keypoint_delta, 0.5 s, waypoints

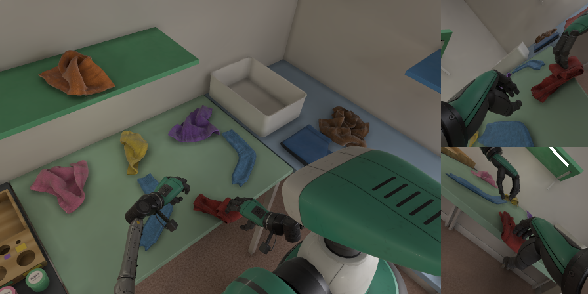R 144 999 610, -36 89 29, -69 -46 56, 61, tips 15 9 124, 21 85 125, 4 85 125, -13 85 122, -28 87 109. L -46 946 661, 28 86 42, -47 50 -72, 14, tips 15 -32 124, 21 -61 125, 4 -62 125, -13 -61 122, -28 -64 109. Base. Camera 1015, 6 72 69, 100 -9 0

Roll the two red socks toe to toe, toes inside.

R521542482419455569460411537t500503500i500497500m500497500r500497500l500496500 L500500500502498503498502497t500500500i500501500m500500500r500501500l500501500 B500500500
